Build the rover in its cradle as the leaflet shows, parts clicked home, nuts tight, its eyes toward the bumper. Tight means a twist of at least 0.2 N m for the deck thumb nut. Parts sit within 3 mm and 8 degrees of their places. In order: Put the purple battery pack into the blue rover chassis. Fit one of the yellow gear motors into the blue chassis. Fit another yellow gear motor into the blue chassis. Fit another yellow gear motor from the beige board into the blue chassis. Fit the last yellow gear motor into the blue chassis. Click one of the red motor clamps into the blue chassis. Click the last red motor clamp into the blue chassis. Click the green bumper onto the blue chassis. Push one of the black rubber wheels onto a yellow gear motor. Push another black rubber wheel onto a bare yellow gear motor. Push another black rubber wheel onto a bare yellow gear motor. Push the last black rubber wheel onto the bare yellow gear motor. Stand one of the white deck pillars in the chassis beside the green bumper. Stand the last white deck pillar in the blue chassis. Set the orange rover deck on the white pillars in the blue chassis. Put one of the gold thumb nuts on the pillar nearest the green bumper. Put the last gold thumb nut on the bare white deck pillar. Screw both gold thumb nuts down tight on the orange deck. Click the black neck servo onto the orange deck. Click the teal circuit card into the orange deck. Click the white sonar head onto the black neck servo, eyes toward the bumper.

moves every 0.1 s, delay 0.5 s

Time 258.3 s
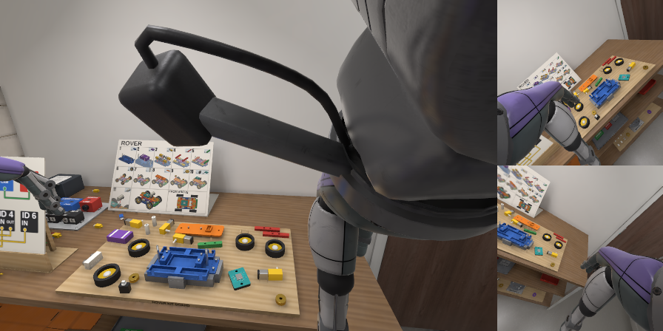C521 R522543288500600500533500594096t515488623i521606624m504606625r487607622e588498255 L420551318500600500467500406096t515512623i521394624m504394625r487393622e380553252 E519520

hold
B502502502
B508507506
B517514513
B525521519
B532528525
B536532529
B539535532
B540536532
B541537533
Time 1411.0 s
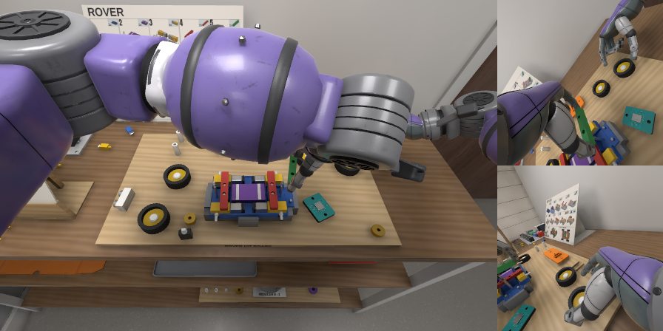C550 R565599341434565462450500586047t515504624i515590625m506543574r490540566e612550269 L524587315475597502491500400047t515495625i516411626m506455563r490458556e460531301 E500550

hold
hold
L500501500500501500500
L499503499499502501500
L499504499498502501500
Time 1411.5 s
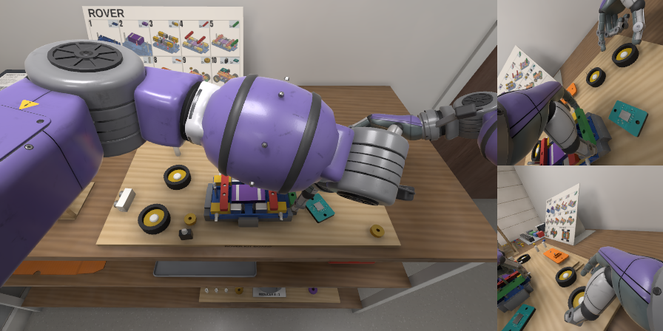C551 R565600341434565462450500586047t515504624i515590625m506543574r490540566e612550269 L525598314474597499503500400047t517495625i515411626m506455563r490457556e465537300 E500550

L500505500t501464494
L500505500
L500505500
L500504500
hold
hold
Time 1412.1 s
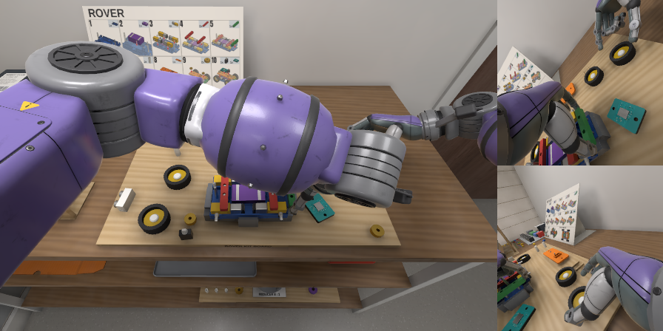C550 R565600341434565462450500586047t515504624i515590625m506543574r490540566e612550269 L525599314473596498501498400047t517495625i515411626m506455563r490457556e464538300 E500550

hold
R500509500e497510500 L500502500
R500518500t500503500i500498500e494516501 L500505500
R500523499t500505500i500495500 L500507500
R500520500t500505500 L500508500
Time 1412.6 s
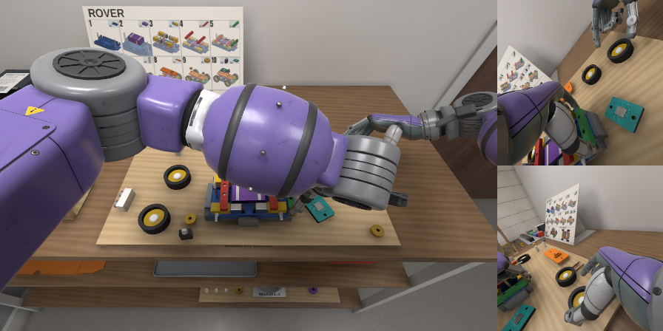C551 R565600341434565462450500586047t515504624i515590625m506543574r490540566e612550269 L525601314473596498501498400047t516495625i515410626m506455563r490457556e464539300 E500550

R499513500t500505500i500495500 L499509500
Rt500504500i500495500 L499511500e499509499
Rt500504500i500495500 Le498509499
R500501501499500500500t500499500i500499500
Rt501511499i502488499m500500499r500500498 L498507500
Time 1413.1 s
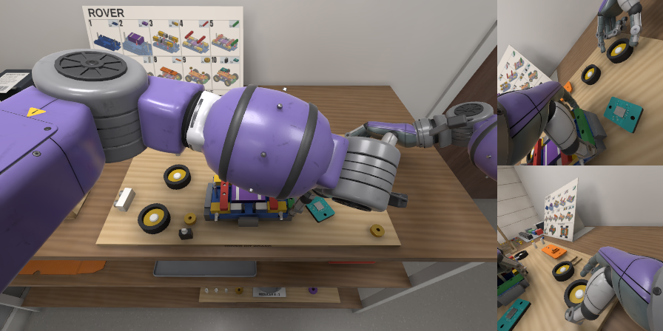C550 R565607341434565462450500586041t515508624i515586625m506543574r490540566e609556270 L525602314474596499501499400047t514495624i514411625m506455563r490457556e465539300 E500550

Rt502525496i503475496m500500497r500500497 L498504500
Rt503535492i504466491m500500497 L498503500
Ri503467492m500500497r500500497 L499502500
Rt502536491i503465490m500500497r500500497 L499502500
Rm500500497 L499502500
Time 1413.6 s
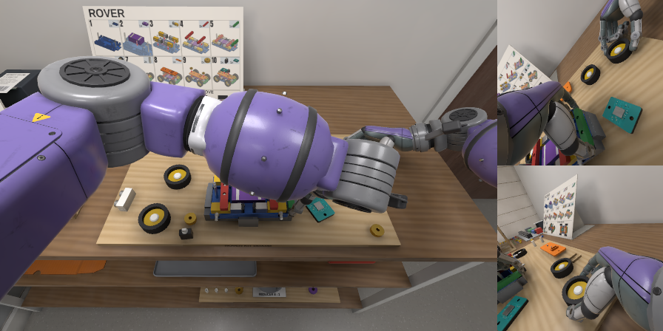C550 R565608341434564461450500586037t515510624i515583625m506543574r490540566e609557271 L525602314474596499501499400047t513495624i513411625m506455563r490457556e465541300 E500550

Rt503536491i504466491m500500497r500500497
Rm500500497
Rm500500497r500501497 Lt501473498i503527498
L500501500t500491500i501509500
Rm500500497r500501498 L500500500500500500500t500501500i500499500
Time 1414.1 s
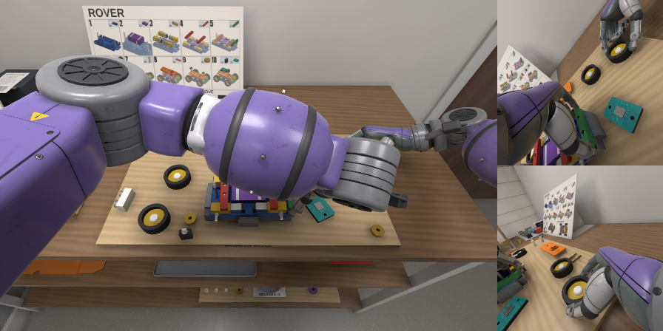C550 R565608341434564461450500586034t515513624i514580625m506544569r490540561e608557271 L525601314474596499501499400047t515495624i514411626m506455563r490457556e464540300 E500550

Lt500501500i500499500
Rm500501498r500501498 Lt500501500i500498500
L500499500t500502500i500498500
Lt500505500i500496500m500500502r500501502
L500498500i500496500m500501506r500501505
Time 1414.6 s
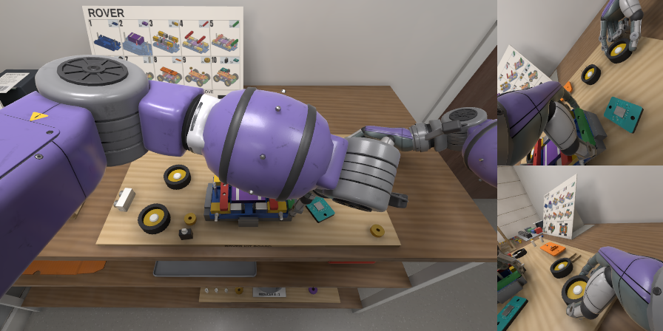C550 R565608341434564461450501587034t516513624i517580625m506544565r490541558e608557271 L525601314474596499501499400048t515496624i514410625m506455563r490457556e464540300 E500550

L500496500t500502500i501498500r500501505
L499488500i501501500m500500506r500501505
L496479500500501500500m500500506r500501505
L485472501499506499500r500502504
L471469502498512497500m500500503r500501503
L460469502498515496500e438477499
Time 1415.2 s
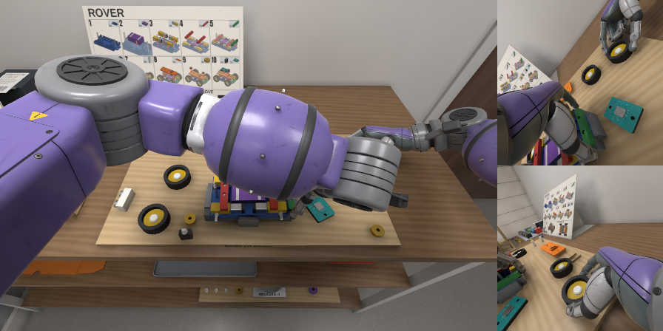C551 R565608341434564461450501586034t516513624i517580625m506544563r490542556e608556271 L525601314474596499501499400057t515502624i514405625m506456565r490457558e464540300 E500550

L456471502498516496500m500500501e434479492
L456471502497517496500e430482485
L455470503497518495500e427486477
L456471502497518495500e430489469
L455470503497518495500e435490462
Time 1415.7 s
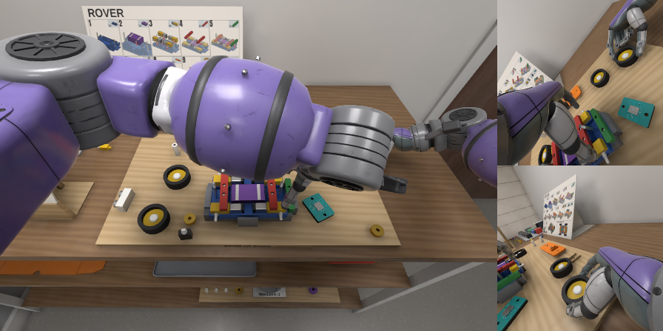C551 R565608341434564461450500587034t516513624i517580625m506544563r490542556e608556271 L517588314476597500489498401056t515502624i515406625m506456573r490460565e447532301 E500550

Rt504536491m500501500r500501500 L455470503497517496500
R500502499 L455473502497517496500
L455475503498518495500
L455482503498518495500
L454493503497517496500
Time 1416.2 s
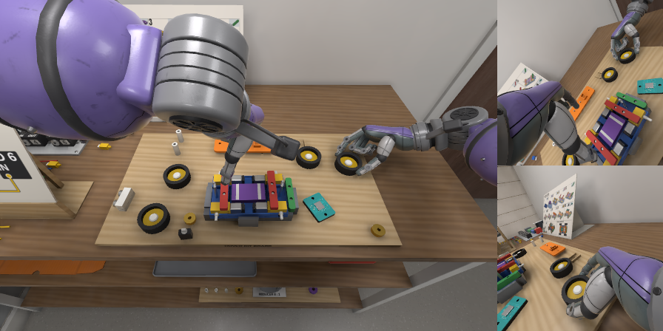C551 R565608341434564461450501587034t516513624i517580625m506544563r490542556e609556270 L496574315484599503461496408056t515502624i515406625m506456574r490460566e418525292 E500550

L455503503497517496500
L459510503498515496500
L469512502499512497500
L482509502499507499500
L493504501
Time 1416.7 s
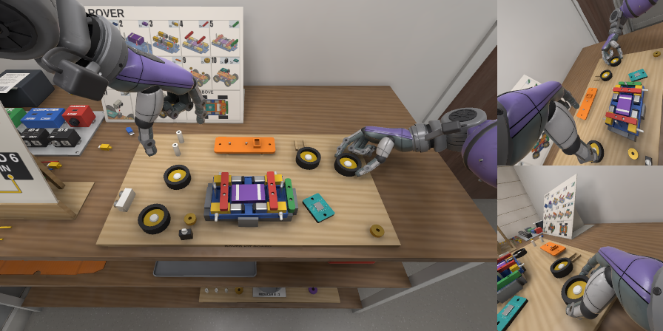C550 R565609341434564461450500586035t516513624i517580625m506545563r490543556e608557271 L473561316494600503434498425056t515502624i515406625m506456574r490460566e392525268 E500550

hold
hold
R495489498502499499500
R488478495505496497500
R479474490509493494500
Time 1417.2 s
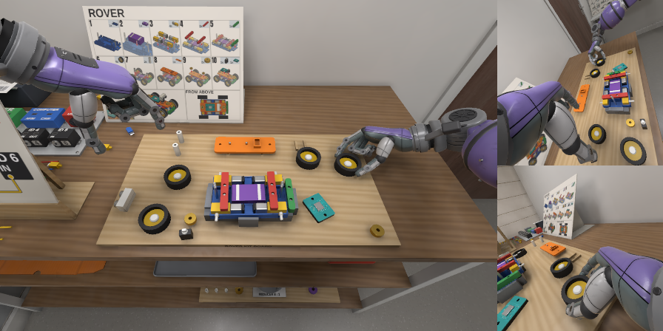C550 R565609341434564461450500587035t517513624i517580625m506545563r490543556e609557271 L455565318500600500418501443056t515502624i515406625m506456574r490460566e383529253 E500550

R472478487512491491500
R468479485513490490500
R468479484513490490500
R468480483513490491500
R468481483513490491500e505485499
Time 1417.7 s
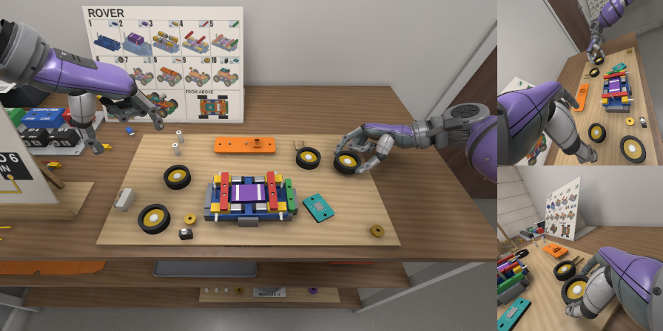C551 R562603340437568462447498585035t517513624i517580625m506545563r490543556e612553268 L455565317500600500418500443056t515502624i515406625m506456574r490460566e383529253 E500550

R469482483513490490500 Le500497500
R469482482513489490500
R468482481513489491500
R469483480512490491500
R469482480513490490500
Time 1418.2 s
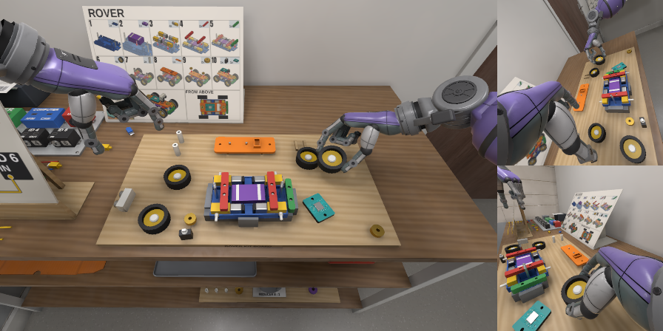C550 R547593332457586471432490572035t517513624i517580625m506545563r490543556e617545264 L455565317500600500418500443056t515502624i515406625m506456574r490460566e383529253 E500550

R469483480513490490500
R469484479512490491500
R469484479512489491500
R468484479513489490500
R468484479514489490500e480485524 L503499500t500496500i500503500
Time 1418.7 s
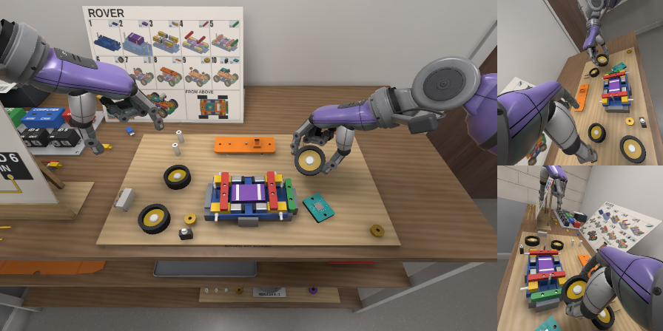C551 R531584323477597487418488556035t517513624i517580625m506545563r490543556e616539267 L455565317500600500418500443056t515502624i515406625m506456574r490460566e383529253 E500550

R469484480513490490500 L514492499500503500500t500491500i500509500
R470486480513490490500 L527484498500507500500t500487500i500512500
R472492480513490491500 L539479497500509500500t500488500i500512500
R473500480513490490500 L546479497500510500500t500488500i500512500e520489534
R476509481513490490500 L549482496500510500500t500489500i500512500e526485536
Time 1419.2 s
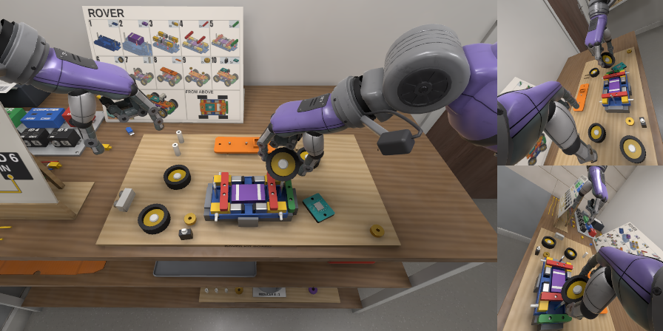C550 R515576313496600508407493537035t517513624i517580625m506545563r490543556e609534277 L455565317500600500418500442056t515502624i515406625m506456574r490460566e383529254 E500550

R478516481513489490500 L550484496500511500500t500491500i500512500
R480524482513489490500 L551490496500511500500t500491500i500505500
R482529483512490490500 L549498496500511499500t500492500i500505500
R482532483513490491500 L542513497500509499500t500498499i500505499
R482532483513490491500 L531528498500507499500t501488497i502517496m500500498r500500498
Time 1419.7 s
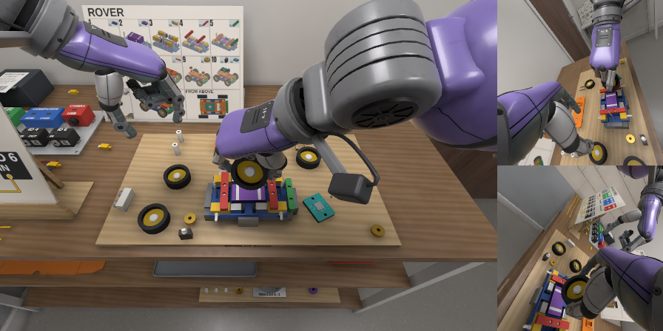C551 R501572303510594532402504519035t517513624i517580625m506545563r490543556e593528290 L473556316500600500411500454031t515485624i515423625m506456574r490460566e392524269 E500550

R485534487511491492500e463517509 L517537498500504500500t500501500i500501500m500500501r500500501e509514509
R489537491508493494500e471519505 L508540499t501489498i501509498m500500499r500500499e503515502
R494533497504496497500 L503539500t500504502i499492502m500500501r500500501
R498525501 L501538500i499495501
R501513503500500500500 L500536500
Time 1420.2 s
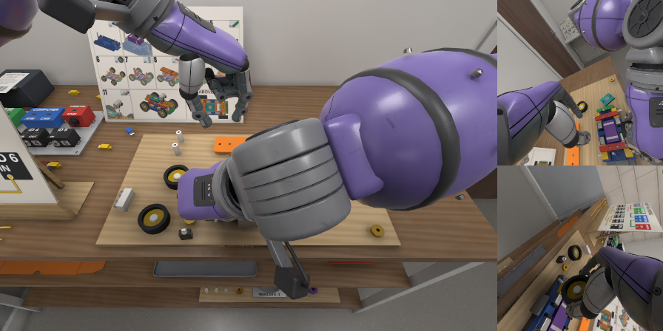C551 R491586295517581555402519503035t517513624i517580625m506545563r490543556e573534299 L497556315499600500404499471014t515474624i515434625m506456574r490460566e407524284 E500550

R501506501 L499537500500501500500
Rt504536491 L499537500
L500535500e499515498
L500531499e499512498
L500523500e499510498
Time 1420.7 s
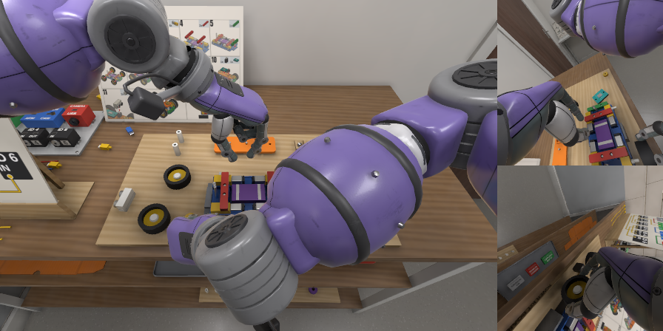C551 R488601293518574565403526497035t517513624i517580625m506545563r490543556e565542299 L500576314499600500404499473011t515472624i516435625m506456574r490460566e407533285 E500550

L500517500e500508499
L500512500
L500509500
L499511500500500500500
L499514500t500499500
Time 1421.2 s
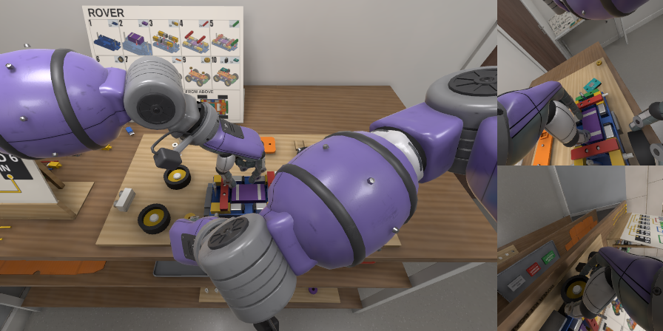C551 R488601293518574564403526497035t518513624i517580625m506545563r490543556e566543299 L500593314500600500403499474013t515473625i515434625m506456574r490459566e408541284 E500550

L499516500
Lt499498500i499498501
Li499497501
hold
Lt499496500i499496501
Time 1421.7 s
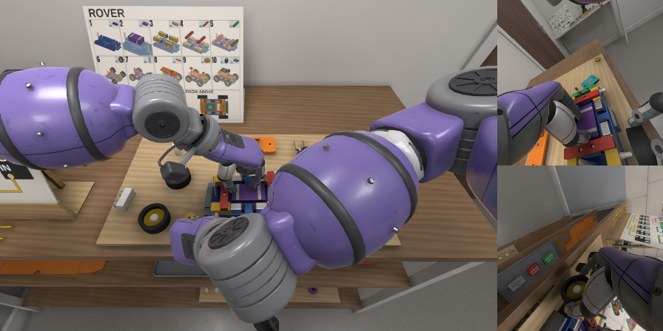C550 R488601293518574565403526497035t518513624i517580625m506545563r490543556e566543300 L501596315500600501403500474013t515474625i515435625m506456574r490459566e408542284 E500550

Rt501536491 Li499495501
hold
R500500502 Lt499496499i499495501
R500500503 L498516500t499495499i499494501
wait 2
Li499494502
